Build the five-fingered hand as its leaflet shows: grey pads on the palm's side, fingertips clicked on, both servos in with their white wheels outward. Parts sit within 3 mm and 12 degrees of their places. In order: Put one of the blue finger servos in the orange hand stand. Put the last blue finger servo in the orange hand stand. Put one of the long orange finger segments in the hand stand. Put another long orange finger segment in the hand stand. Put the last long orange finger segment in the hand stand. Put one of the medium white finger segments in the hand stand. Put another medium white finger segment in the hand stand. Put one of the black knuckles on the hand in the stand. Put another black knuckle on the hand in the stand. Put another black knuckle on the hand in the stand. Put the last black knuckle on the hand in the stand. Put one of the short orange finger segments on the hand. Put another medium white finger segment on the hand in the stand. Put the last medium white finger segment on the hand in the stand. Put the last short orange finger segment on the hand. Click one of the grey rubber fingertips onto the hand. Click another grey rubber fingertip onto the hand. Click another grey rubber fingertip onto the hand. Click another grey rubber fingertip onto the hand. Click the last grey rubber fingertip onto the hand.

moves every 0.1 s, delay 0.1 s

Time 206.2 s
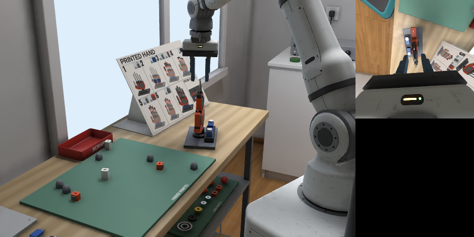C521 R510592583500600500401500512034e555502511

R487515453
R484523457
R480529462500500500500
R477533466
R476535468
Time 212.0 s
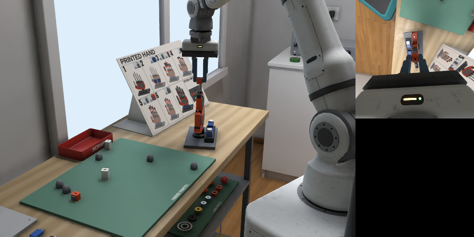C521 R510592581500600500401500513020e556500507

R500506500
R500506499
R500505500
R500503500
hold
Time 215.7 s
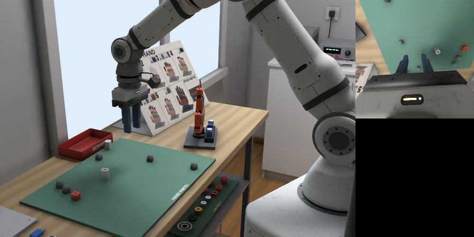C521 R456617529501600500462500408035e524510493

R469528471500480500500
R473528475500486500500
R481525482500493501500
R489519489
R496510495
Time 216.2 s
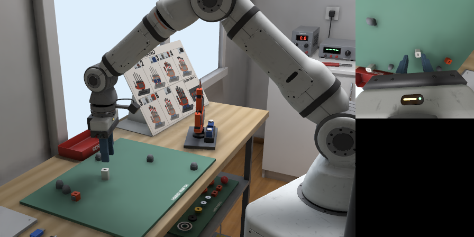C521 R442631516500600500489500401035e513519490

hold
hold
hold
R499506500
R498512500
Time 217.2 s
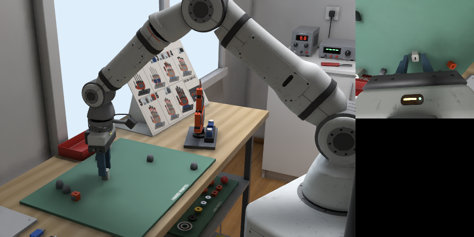C521 R441640516500600500489500401035e510523491

hold
R500500500500500500465
hold
hold
R500499500
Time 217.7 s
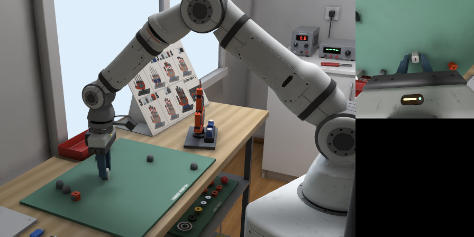C521 R441640516500600500489500401023e509524491

hold
hold
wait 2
R503488503
R508476508500501500500
R519469518500504500500
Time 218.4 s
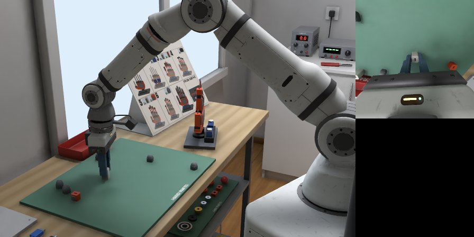C521 R442637517500600500489500401020e512521491

R527469527500509500500
R532469532500517500500
R533470533500523499500
R533470533500526499500
R533471534500527499500
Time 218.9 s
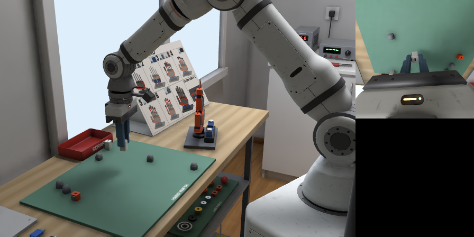C521 R457620532500600499461499408020e527509496

R534471534501528500500
R534472534501527499500
R534472534500527499500
R533473534500527500500
R534473534500527500500
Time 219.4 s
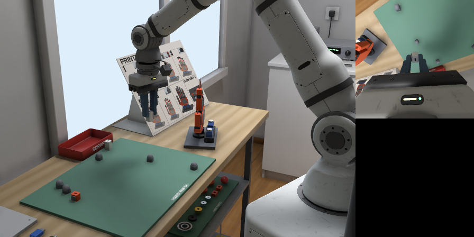C521 R473606549500600500424500435020e538504499

R535474534500527499500
R534474535500527499500
R534475535501527499500
R535475535501527500500
R535476535500525500500
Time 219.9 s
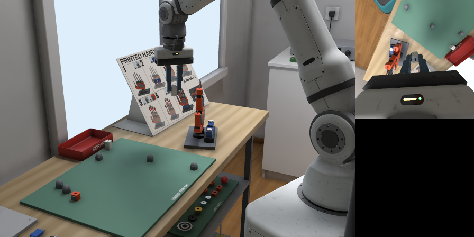C521 R491592568500600500402500480020e549500503

R535480535500520499500
R533484533500514499500
R526492526500507500500
R517500517
R508503508
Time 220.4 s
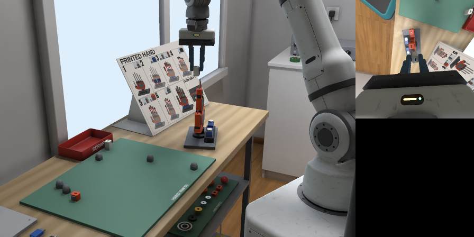C521 R509583586500600499401500512020e556501510

R502501502
hold
hold
R500502499
R501504498
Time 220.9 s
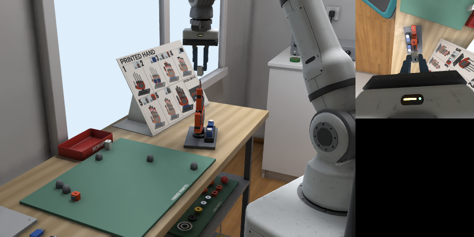C521 R510584587500600499401500512020e556501510

R501504498
R500504499501501500500
R500504500
R500505500
R500506500
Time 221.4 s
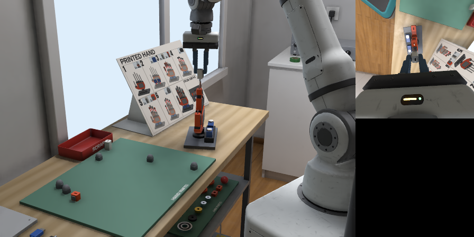C521 R511586587500600500401500513020e556501510

R500505500
R500503500
hold
hold
hold
R500506500
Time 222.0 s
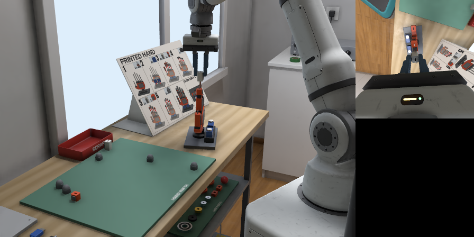C521 R511588587500600500401500513020e556501510

R500513500
R500519500
R500519500
R500513500
R500507500
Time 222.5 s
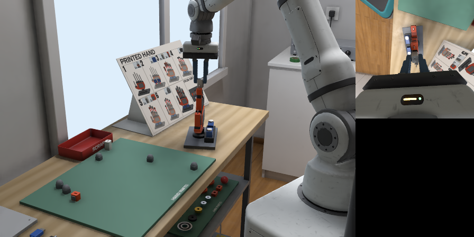C521 R511596587500600500401500513020e555503512

hold
hold
R500501500500500500514
R500501500500500500509
hold
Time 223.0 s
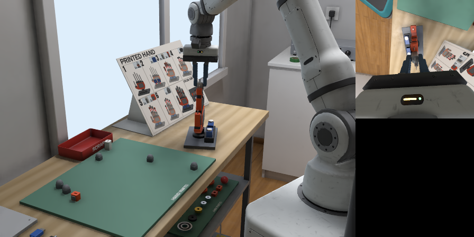C521 R511597587500600500401500513026e555503513

hold
hold
hold
R500488500
R497476499
R482477494
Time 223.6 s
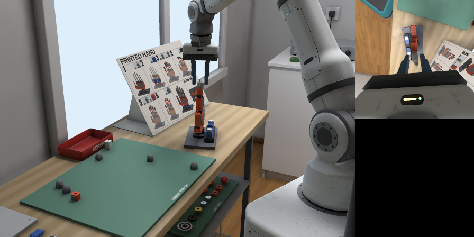C521 R510592587500600500401500513029e555502511

R464487490
R453501488500502499500
R452512487500504500500
R453519487500505500500
R454521487500505500500
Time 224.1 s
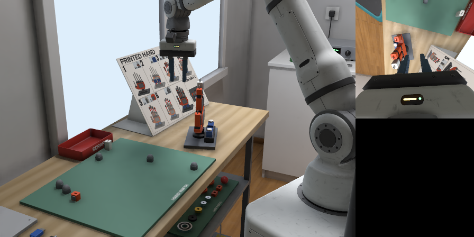C521 R488593580501600500402501518029e544507512

R454523487500504500500
R456525487500504501500
R456526488500505501500
R457527488500505501500
R457529488500505500500
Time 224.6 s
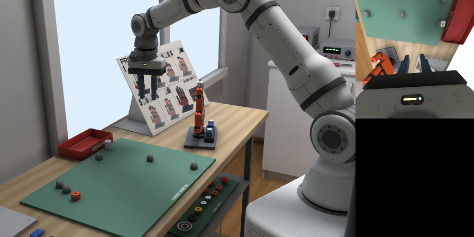C521 R464607573501600500403501526029e528519514

R458530488500505500500
R459531488500504501500
R461531489500504501500
R463532489500504501500
R467532491
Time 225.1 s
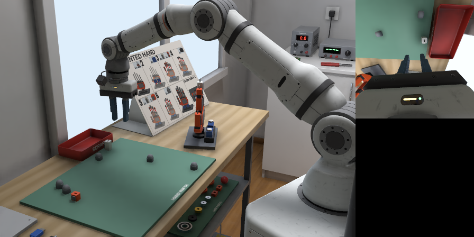C521 R444622567501600500406501533029e516532515

R477527494
R487520496
R495510498
hold
hold
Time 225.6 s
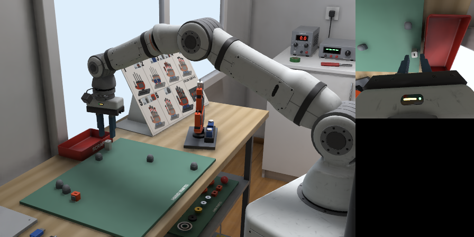C521 R435633565500600500406500534029e508545515

hold
hold
R501506501
R501512501500499500500
R500516500
R500514500501499500500
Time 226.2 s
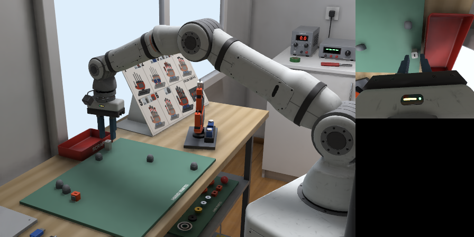C521 R435635565500600500406500534029e508546516

R501510500
R500506500
hold
hold
R500499499500500500471
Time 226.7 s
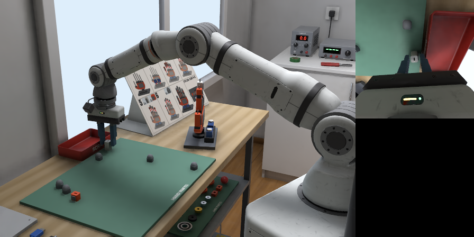C521 R435640565500600500406500533029e507548516

hold
hold
hold
hold
hold
R504488502
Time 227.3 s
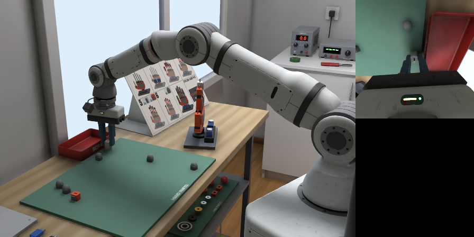C521 R435640565500600500406500533020e507548516

R510475504500498500500
R522466507500489500500
R531465510499477500500
R532469511499467499500
R530474510500460499500
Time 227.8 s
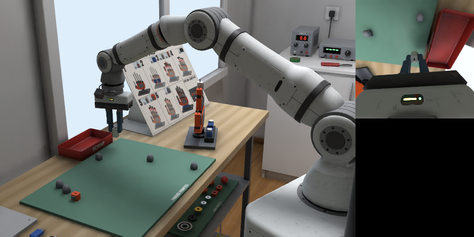C521 R443628568500600500401500516020e514537516

R527476509500457500500
R527476509499456500500
R527477509499456499500
R527478509500457499500
R527477509500457500500
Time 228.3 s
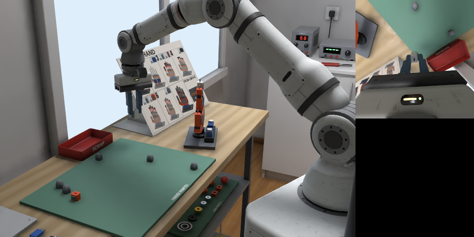C521 R458615573500600500418500442020e524524516

R528477510500456500500
R528478510500456500500
R527478510500456500500
R528478509499456500500
R528479509499457499500
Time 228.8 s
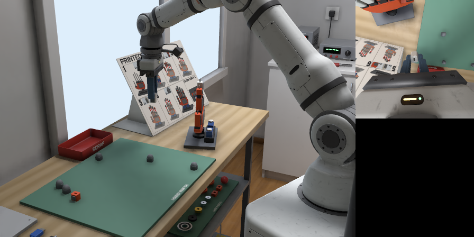C521 R475601579500600500494500400020e536513515

R529480510500457499500
R529480510500456500500
R529480510500456500500
R529481510500456500500
R530483510500456500500
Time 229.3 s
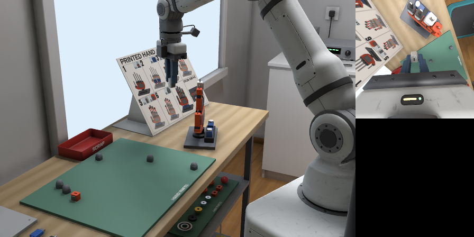C521 R490591585500600500568500427020e546507514

R532483511500458500500
R537486513500463500500
R540491514500469500500
R530503510500482500500
R516511505500493500500
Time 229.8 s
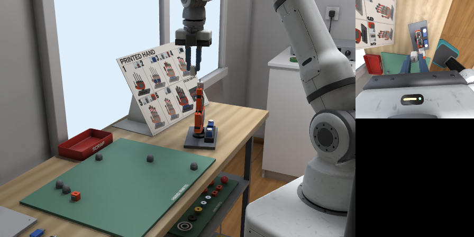C521 R509584592500600500599500485020e555504514

R506510502
R502503501500500499500
hold
hold
R499502500
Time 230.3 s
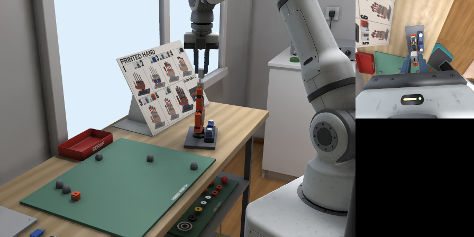C521 R511587592501600500599499487020e555504514

R500505499500500501500
R500505499
R500504500
R500504500
R500505500
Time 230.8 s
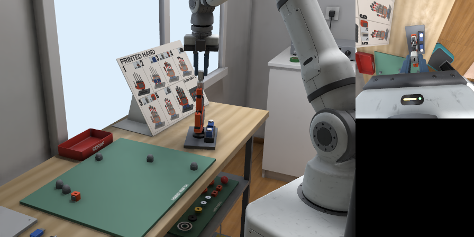C521 R511590592500600500599500487020e555504515

R500505500
R500505499
R500504499
hold
hold
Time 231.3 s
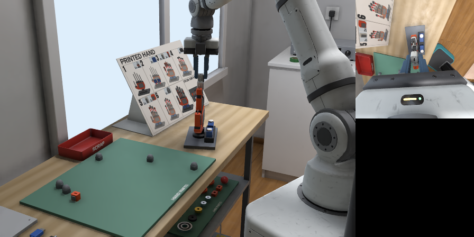C521 R511592593500600500599500487020e555505515

hold
R500507499
R499514500
R499519500
R499519500
R499514500
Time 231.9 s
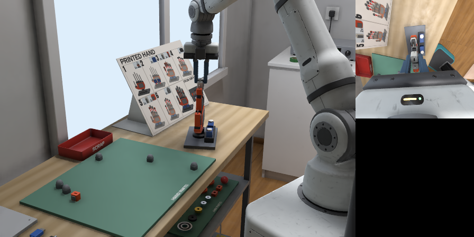C521 R511598593500600500599500487020e554506517

R499507499
R499503500
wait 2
R499502500500500500515
R499502500500500500509
hold
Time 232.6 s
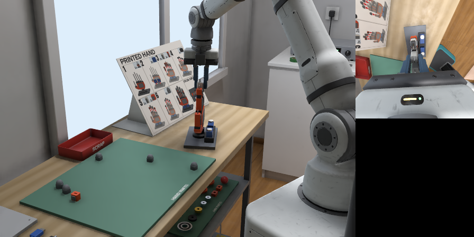C521 R511600593500600500599500487020e553507517

hold
hold
hold
hold
hold
R501486500
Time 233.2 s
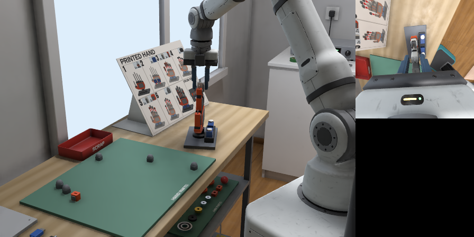C521 R511601593500600500599500487029e553507518

R498472497500500500506
R488466485500502500500
R477469471500504500500
R469480462500509500500
R466490459500515500500
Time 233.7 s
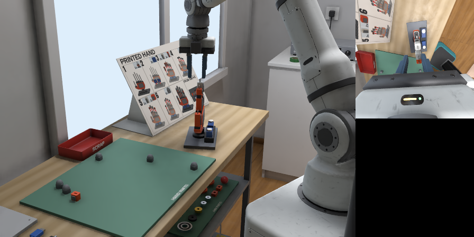C521 R505587584500600500599500483035e553501508

R465498458500521500500
R464503457500524500500
R465507457499525500500
R465510458499525500500
R465513458500525500500
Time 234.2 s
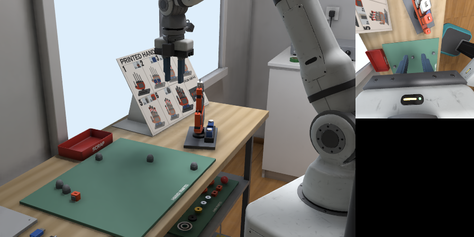C521 R486588561500600500584500445035e547499498

R465515458500525500500
R466516459500525500500
R467518460500525500500
R467520460500525501500
R467521460500525501500
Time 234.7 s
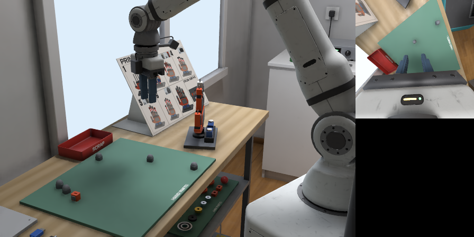C521 R468597539501600501550500414035e537501492

R467522460499525501500
R467523461499524500500
R468524462500525500500
R469526462500525500500
R469527462500525501500
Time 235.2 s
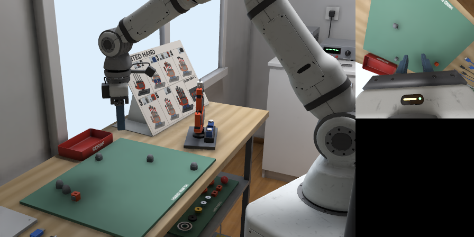C521 R450610517501600500506500400035e524508486

R469528463500525501500
R470530463500523500500
R470531464500521500500
R472532466500516501500
R475531469500511501500
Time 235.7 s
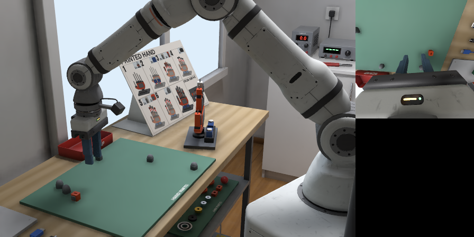C521 R436624499501600500468501405035e512517481

R481525477
R487518485
R494508492
R498502497
hold
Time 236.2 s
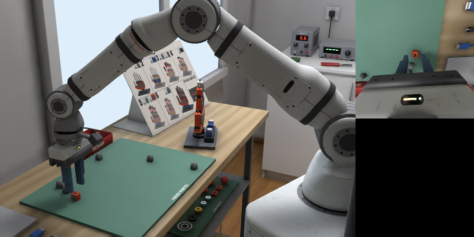C521 R427636488500600500459501409035e503526476

hold
R500506501
R499512500
R499515500
R500514500
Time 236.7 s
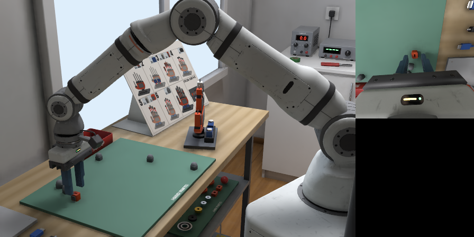C521 R426639488500600500459500409035e502528476

R501510500
R500505500
R500502500
hold
R500500500500501500465
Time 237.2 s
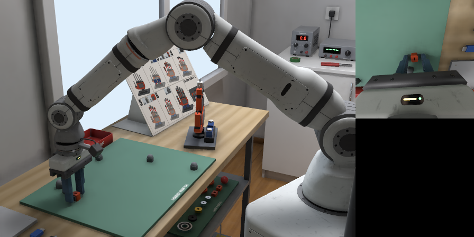C521 R426643488500600500459500409035e501530476

hold
hold
hold
hold
hold
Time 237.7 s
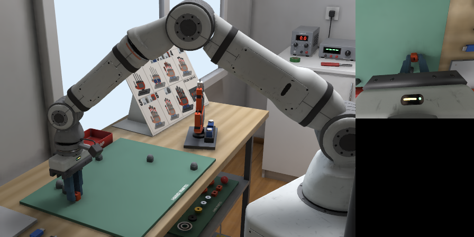C521 R426643488500600500458500409020e501530476

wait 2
R503489503
R507479509500499500500
R516473520499497500500
R525473531499495500500
R529473536500490500500
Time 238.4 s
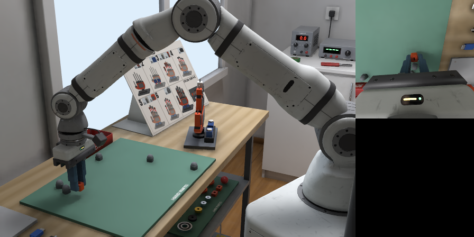C521 R430636493500600500460500408020e505525478

R530474537500485500500
R530475537500481499500
R530475537500478499500
R530476537501477500500
R530476537501477500500
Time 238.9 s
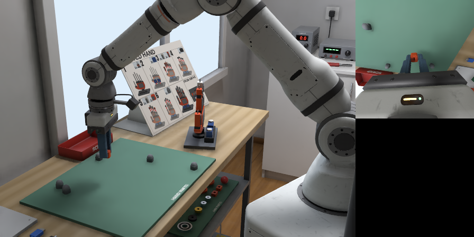C521 R447621515500600499492499400020e521511488

R530476538500478500500
R530477538500478499500
R531477538500477499500
R531478538500477500500
R531478538500478500500
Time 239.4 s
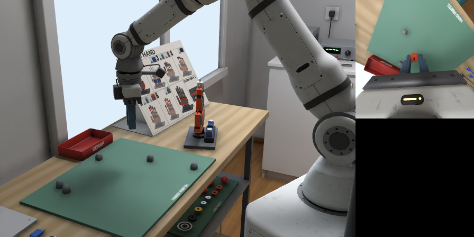C521 R463608535500600500534500406020e534504494

R531479538500478500500
R530480538500477500500
R531480539501477500500
R531480540501478500500
R532482539500478500500
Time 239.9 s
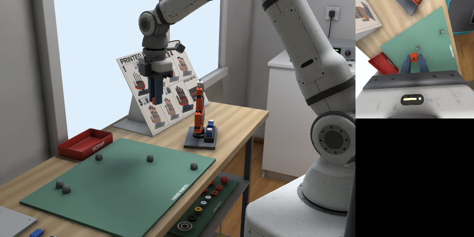C521 R478598554499600500566500425020e542501499

R532483539500477499500
R532484540500477499500
R532486540501477500500
R532489541501478500500
R533491541500480500500
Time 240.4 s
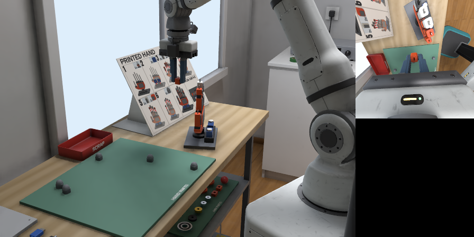C521 R496589578500600500593500463020e550502509

R532496541500482500500
R530507538500487500500
R526516533500492500500
R517521521501496500500
R508519509
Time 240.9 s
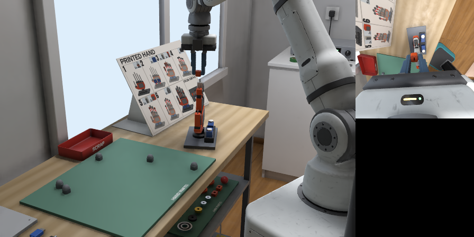C521 R512592598500600499599500487020e554508520

R502511501
R500504500500500500500
hold
hold
R499500499
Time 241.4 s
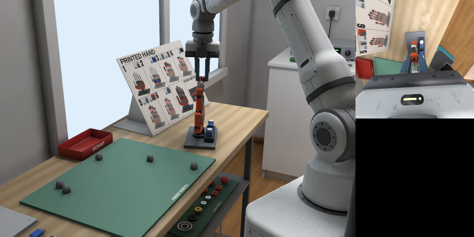C521 R513596599500600500599500487020e554509521

R498501499
R499503499
R500504500
R500504500
R500505500
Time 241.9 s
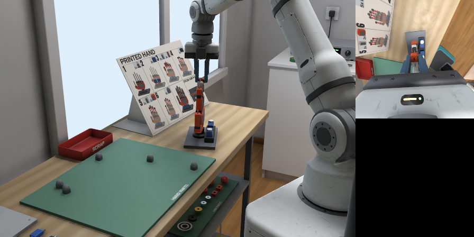C521 R512597599500600500599500487020e553509521

R500505499500499500500
R500505500
R500503500500500500500
hold
hold
